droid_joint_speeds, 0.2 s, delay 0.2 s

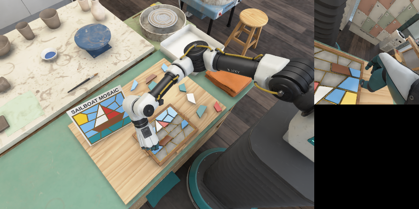R joints -6 68 99 102 -74 -72, 347 -422 107, 0 0 -100, 26 96 0, 20, tips 15 22 124, 15 71 125, 6 43 73, -10 40 64, -22 39 57. Torso joints 460. Base. Camera 499 -209 924, -32 -37 -87, -73 68 -1

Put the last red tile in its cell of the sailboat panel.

[0.00, 0.00, 0.00, 0.00, 0.00, 0.00, 0.79, 0.000, 0.000, 0.000, 0.000, 0.000, 0.000, 0.000, 0.000, 0.000, 0.000, 0.000, 0.005, 0.002, 0.000, 0.005, 0.000, 0.000, 0.000, 0.00]
